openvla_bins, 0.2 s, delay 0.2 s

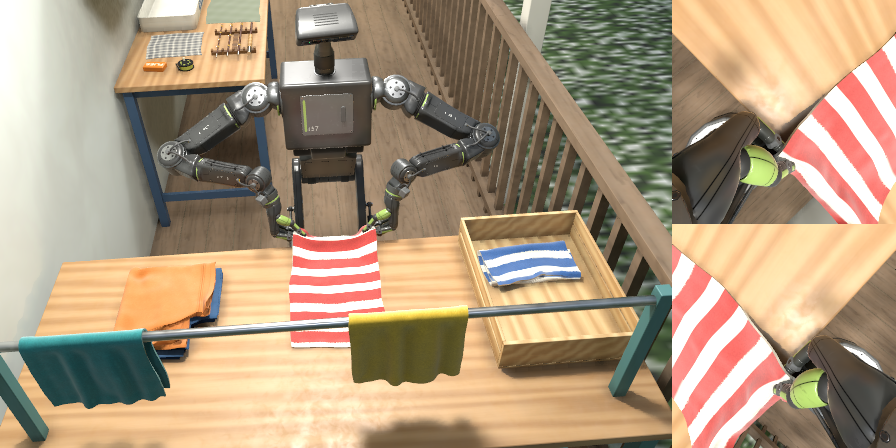R -109 38 1899, 89 41 22, -46 82 33, 0, tips 15 40 125, 22 51 126, 3 47 125, -12 47 121, -28 49 109. L 100 25 1906, -84 51 18, -54 -76 -36, 0, tips 15 -39 125, 22 -49 125, 3 -47 126, -12 -47 122, -28 -49 109. Base. Camera 2119, -3 -75 -66

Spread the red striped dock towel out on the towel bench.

127 129 129 128 128 128 68 128 118 129 128 135 128 128 133 128 128 132 128 128 130 128 129 129 129 128 128 128 68 128 138 129 129 120 128 129 121 128 129 125 127 128 126 128 128 128 128
